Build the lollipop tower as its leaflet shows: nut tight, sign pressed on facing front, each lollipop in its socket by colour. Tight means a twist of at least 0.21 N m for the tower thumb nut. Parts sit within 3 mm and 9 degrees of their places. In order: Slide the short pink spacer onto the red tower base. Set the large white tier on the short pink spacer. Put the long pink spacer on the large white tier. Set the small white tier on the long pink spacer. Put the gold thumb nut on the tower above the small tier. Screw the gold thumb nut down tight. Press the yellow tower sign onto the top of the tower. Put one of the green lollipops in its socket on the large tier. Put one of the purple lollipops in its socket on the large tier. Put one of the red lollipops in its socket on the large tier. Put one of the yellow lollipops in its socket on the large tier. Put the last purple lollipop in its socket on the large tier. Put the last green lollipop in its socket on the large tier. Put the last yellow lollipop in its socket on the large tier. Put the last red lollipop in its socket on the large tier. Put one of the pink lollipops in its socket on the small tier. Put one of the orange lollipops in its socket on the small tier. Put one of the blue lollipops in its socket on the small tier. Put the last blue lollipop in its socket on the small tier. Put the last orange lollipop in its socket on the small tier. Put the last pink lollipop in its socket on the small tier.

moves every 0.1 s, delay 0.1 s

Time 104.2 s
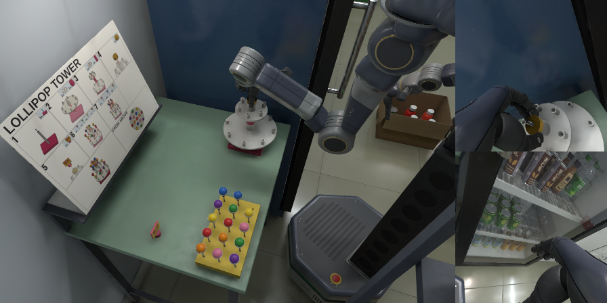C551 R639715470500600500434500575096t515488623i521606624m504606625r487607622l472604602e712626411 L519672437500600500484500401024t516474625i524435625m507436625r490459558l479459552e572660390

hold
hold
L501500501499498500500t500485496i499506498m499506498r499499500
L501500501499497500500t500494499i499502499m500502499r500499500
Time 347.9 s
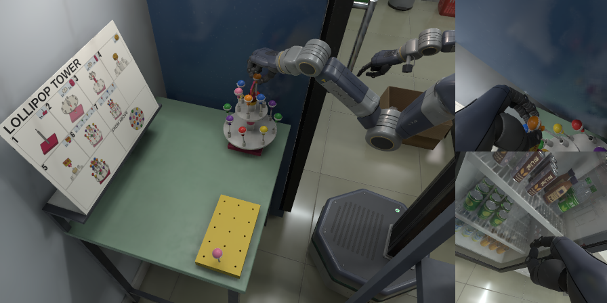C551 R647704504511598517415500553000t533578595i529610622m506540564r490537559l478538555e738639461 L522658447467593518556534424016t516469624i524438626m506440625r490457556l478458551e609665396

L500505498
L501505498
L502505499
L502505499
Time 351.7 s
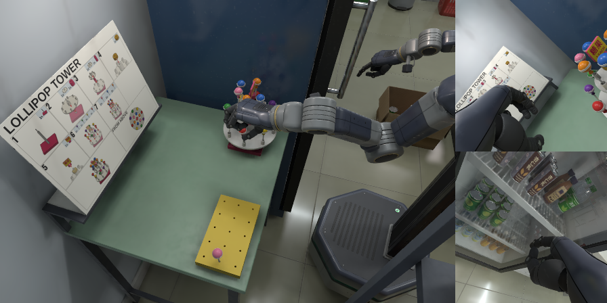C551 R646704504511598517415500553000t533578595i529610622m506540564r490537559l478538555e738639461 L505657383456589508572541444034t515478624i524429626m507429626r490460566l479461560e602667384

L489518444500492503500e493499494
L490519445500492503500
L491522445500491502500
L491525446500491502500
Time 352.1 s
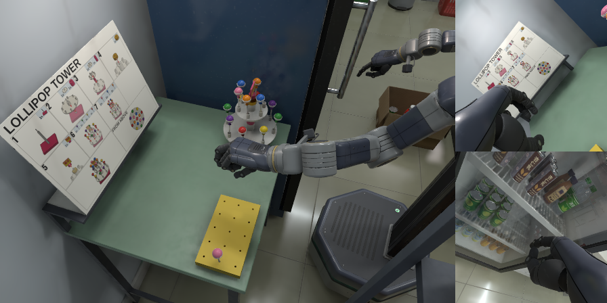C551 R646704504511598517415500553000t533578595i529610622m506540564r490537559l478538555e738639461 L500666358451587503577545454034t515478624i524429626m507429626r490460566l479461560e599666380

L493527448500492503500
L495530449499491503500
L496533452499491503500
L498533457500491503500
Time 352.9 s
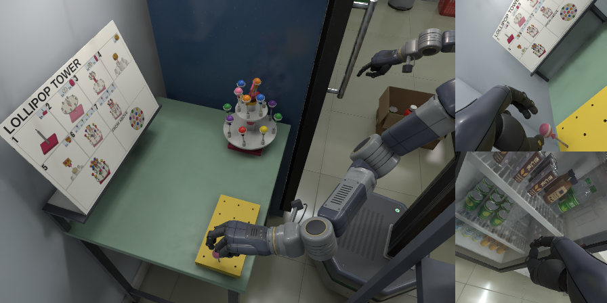C551 R646704504511598517415500553000t533578595i529610622m506540564r490537559l478538555e738639461 L496691322446584491582550473034t515478624i524429626m507429626r490460566l479461560e595666373

hold
hold
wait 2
L501499501
hold
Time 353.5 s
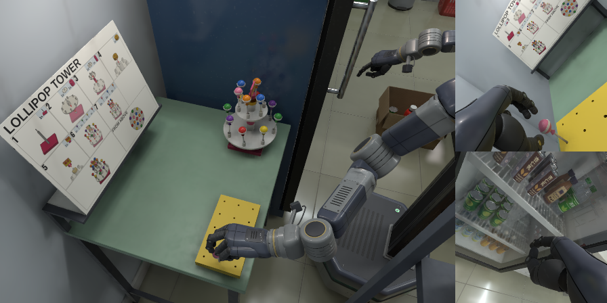C551 R646704504511598517415500553000t533578595i529610622m506540564r490537559l478538555e738639461 L496691322446584490582550473034t515478624i524429626m507429626r490460566l479461560e595666373

hold
L497509501t500498500i500504500m500502500
L492517502t500490500i500507500m500506500
L493514502t500493500i500507500
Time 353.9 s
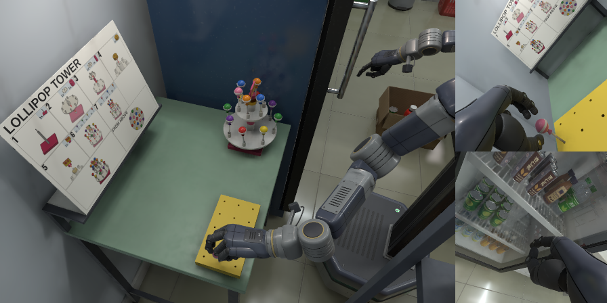C551 R646704504511598517415500553000t533578595i529610622m506540564r490537559l478538555e738639461 L494695323446584491582550473028t515475625i524432626m507431626r490460566l479461560e594665373

L497507501500500501500t500495500i499507500m500506500
Lt500501500m500506500
L501500500t501494499i499504499m500502499r500500499l500500499
Lt501488497i499504498m499503498r500500497l500500497
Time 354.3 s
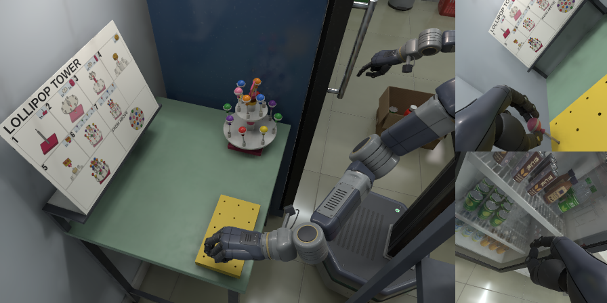C551 R646704504511598517415500553000t533578595i529610622m506540564r490537559l478538555e738639461 L493697323446583490582550473019t515472625i524438626m507437626r490460566l479461559e594665373

Lt502485496i499505498m499503498l501500497
Lt501487496i499506498m500504498r500500497
Lt501486496i499509498m500507498r500500497l501499498
L501495500r500500497l500500498
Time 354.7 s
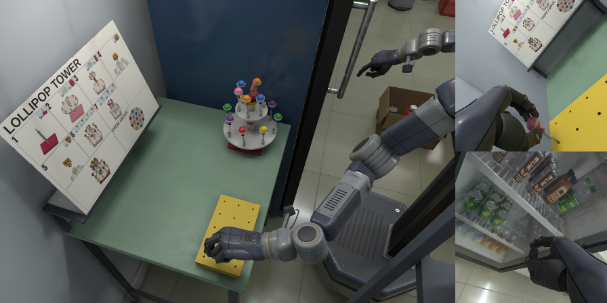C551 R646704504511598517415500553000t533578595i529610622m506540564r490537559l478538555e738639461 L493697323446583490582550473017t515469624i524437626m506436625r490460562l479460556e594665373

L501490500i499509497r500500497l500500498
L501483500i499508497r500500497l500500498
L502478501
L508480506500503500500r500499498l500499498
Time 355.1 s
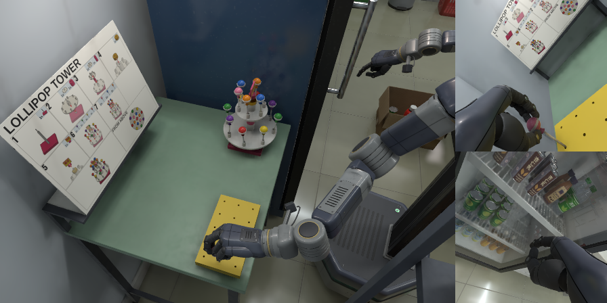C551 R646704504511598517415500553000t533578595i529610622m506540564r490537559l478538555e738639461 L493690323446583490582550473016t515469624i524439625m506437625r491460559l479460553e593665373

L516484513500505500500
L527484523500507501500t502485495m500507497r499499498
L534482531501508501500t502484495r499499499l500499499
L537482536501509501500
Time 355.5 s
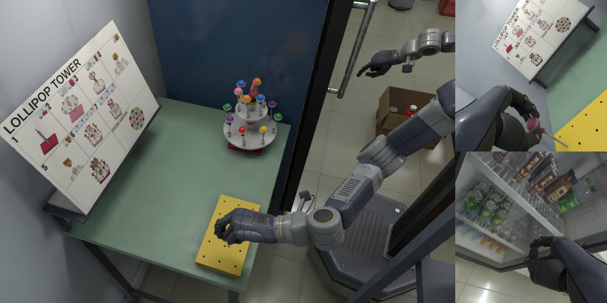C551 R646704504511598518415500553000t533578595i529610622m506540564r490537559l478538555e738639461 L503683333444583496579551465016t515469624i524439625m506437625r490459557l479459552e604669375

L536482540500509501500r500498499l500499499
L534483542500509501500
L532483543501510501500
L530483544501510501500
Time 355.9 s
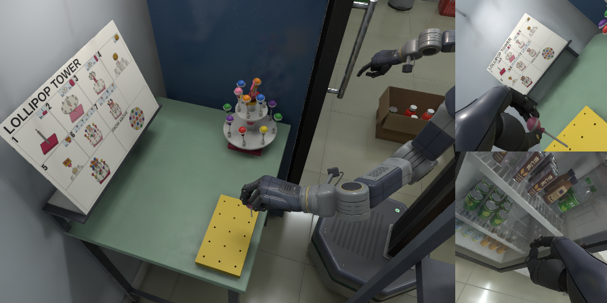C551 R647704504511598517415500553000t533578595i529610622m506540564r490537559l478538555e738639461 L518675352443582503572552454016t515469624i524439625m506437625r490457556l478458551e626673372

L528483546501509500500
L525483547501509500500
L522483548501509501500
L519484549501509501500
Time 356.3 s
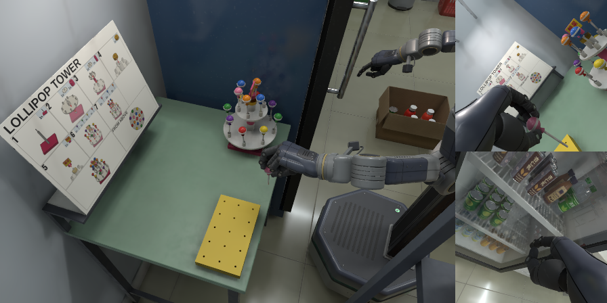C551 R647704504511598517415500553000t533578595i529610622m506540564r490537559l478538555e738639461 L529667373443582512565553445016t515469624i524439625m506437625r490457556l478458551e642671364

L517484550501510501500
L514484551501510501500
L511485552501509501500
L507485553501509501500
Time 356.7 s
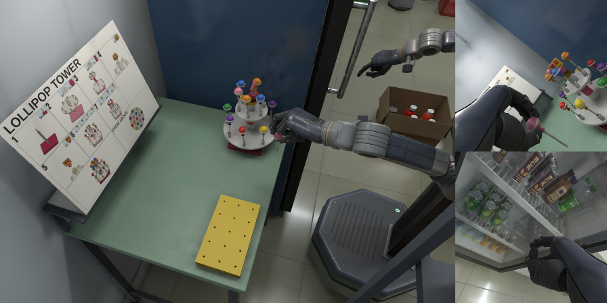C551 R647704504511598517415500553000t533578595i529610622m506540564r490537559l478538555e738639461 L536661396445581520556554437016t515469624i524439625m506437625r490457556l478458551e643671360

L503485553501509501500
L499486553501510501500
L496487553501510500500
L492490552501509500500
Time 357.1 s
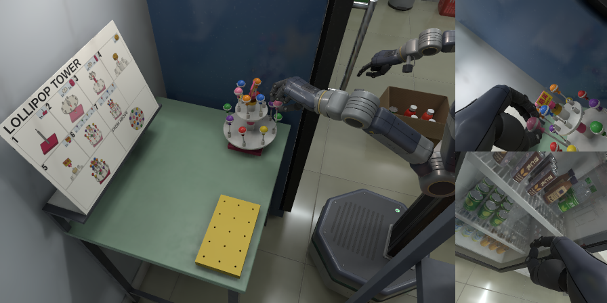C551 R647704504511598517415500553000t533578595i529610622m506540564r490537559l478538555e738639461 L535654421448580529546555430016t515469624i524439625m506437625r490457556l478458551e631673367

L488493549501509501500
L488499537501508501500
L491504523500506501500
L495504510
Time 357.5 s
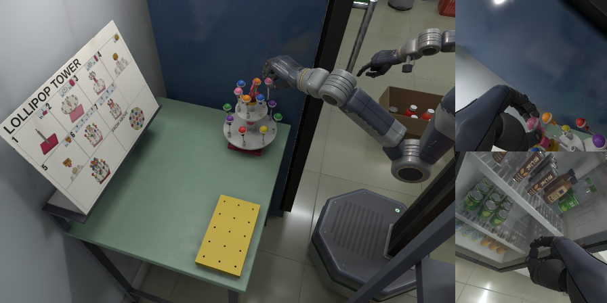C551 R646704504511598517415500553000t533578595i529610622m506540564r490537559l478538555e738639461 L530654439451580535537556425016t515469624i524439625m506437625r490457556l478458551e620672376

L499501502501501500500
hold
hold
hold
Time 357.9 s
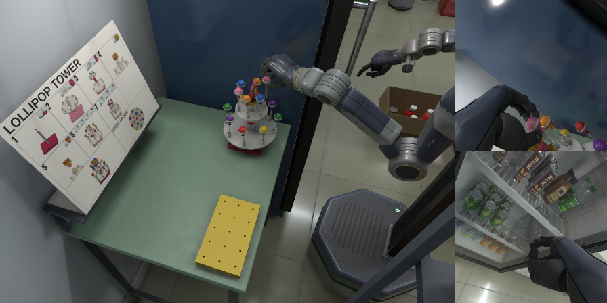C551 R647704504511598517415500553000t533578595i529610622m506540564r490537559l478538555e738639461 L530654439451579536536556426016t515469624i524439625m506437625r490457556l478458551e620672376

hold
L501500498
L501500497
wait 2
L500500499
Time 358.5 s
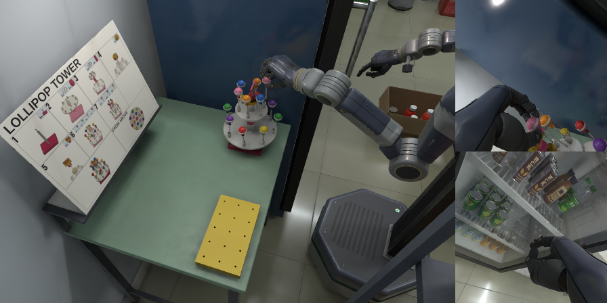C551 R647704504511598517415500553000t533578595i529610622m506540564r490537559l478538555e738639461 L530655439451579536536556426016t515469624i524439625m506437625r490457556l478458551e620672376

hold
L501500500498500502500
L501500500496500505500
L502500500496500505500
hold
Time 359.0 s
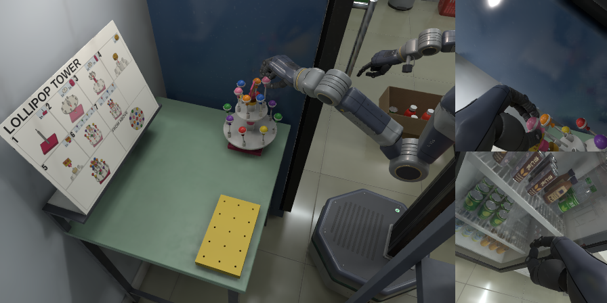C551 R647704504511598517415500553000t533578595i529610622m506540564r490537559l478538555e738639461 L530655439447578532534555423016t515469624i524439625m506437625r490457556l478458551e621672375

L501499500
hold
hold
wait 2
L502502498
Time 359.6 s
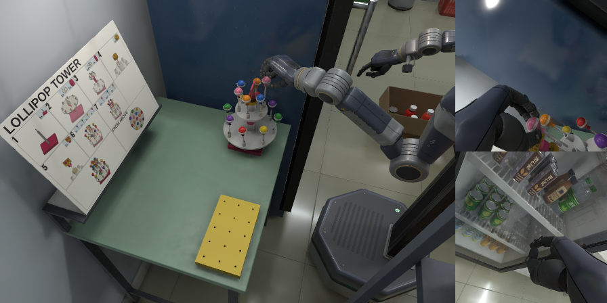C551 R647704504511598517415500553000t533578595i529610622m506540564r490537559l478538555e738639461 L530655439447578532534554423016t515469624i524439625m506437625r490457556l478458551e621672375

L503504498
L503504498
L502504499
L501505499
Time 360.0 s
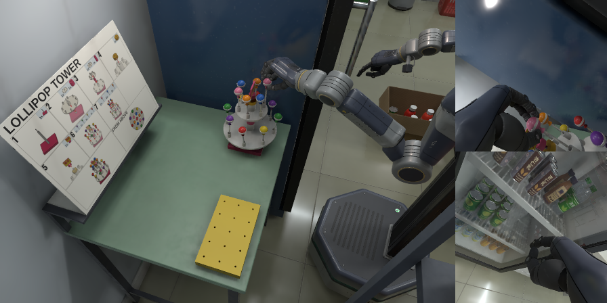C551 R647704504511598517415500553000t533578595i529610622m506540564r490537559l478538555e738639461 L531657439447578532534554423016t515469624i524439625m506437625r490457556l478458551e622673374

L499505500
L497504500
L497503500
L499503499
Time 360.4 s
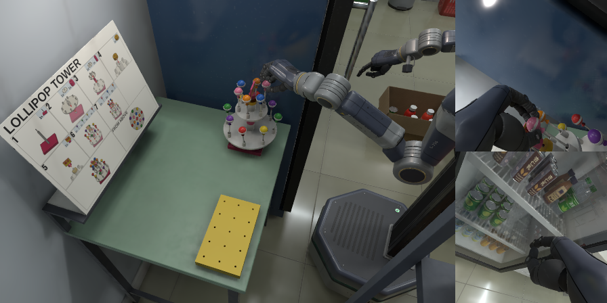C551 R647704504511598517415500553000t533578595i529610622m506540564r490537559l478538555e738639461 L530659439447578532533554423016t515469624i524439625m506437625r490457556l478458551e623673374

L502504499
L502505498
L502505499
L501505499
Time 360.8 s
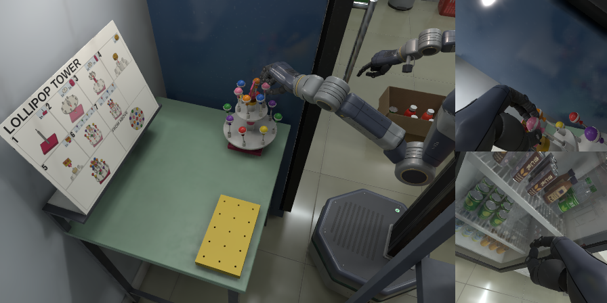C551 R647704504511598517415500553000t533578595i529610622m506540564r490537559l478538555e738639461 L530661439447578532534554423016t515469624i524439625m506437625r490457556l478458551e624673372

L501505499
L501504499
hold
hold
